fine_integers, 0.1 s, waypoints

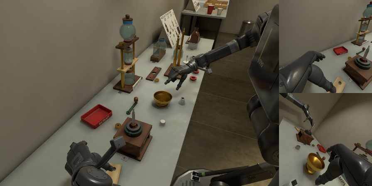R 341 -310 106, 42 42 -81, 57 57 59, 68, tips 15 -9 124, 16 104 124, 5 43 80, -10 41 66, -22 39 59. L 517 252 163, -5 -56 -83, -92 34 -17, 96, tips 15 12 123, 21 -106 124, 4 -106 125, -13 -107 122, -28 -104 102. Base. Camera 311 547 650, 20 -79 -58, -96 -26 2
34119,-30991,10616,10682,25660,8388,6768,1472,-919,12376,1644,10403,12432,530,4296,8005,-966,4057,6585,-2159,3932,5904,51725,25187,16327,14804,-22520,6488,9600,1504,1196,12309,2112,-10565,12424,396,-10618,12530,-1256,-10691,12154,-2815,-10436,10223,0,0,0

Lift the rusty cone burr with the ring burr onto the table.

34111,-30989,10619,10840,25707,8301,7180,1480,-1217,12279,1550,10565,12363,599,4287,7515,-967,4031,6534,-2142,3932,5908,51732,25191,16322,14834,-22476,6523,9600,1501,1194,12310,2112,-10562,12425,396,-10616,12531,-1257,-10691,12154,-2816,-10435,10224,-10,27,0
